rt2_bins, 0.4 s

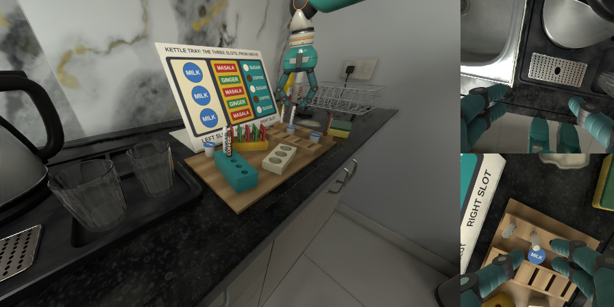R 451 -529 112, -4 -11 -99, -86 -50 9, 30, tips 0 -23 146, 12 23 147, -12 24 146. L 410 208 219, 1 -1 -100, 19 -98 1, 70, tips 0 44 146, 12 -42 147, -12 -42 147. Base. Head -38 30. Camera 179 -56 214, 68 -53 -50, -62 -79 0

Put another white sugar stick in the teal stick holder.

0 128 128 115 128 128 128 224 128 132 128 128 124 128 128 125 128 128 128 128 128 128 128 113 128 128 128 128 128 128 128 128 128 128 128 128 128 128
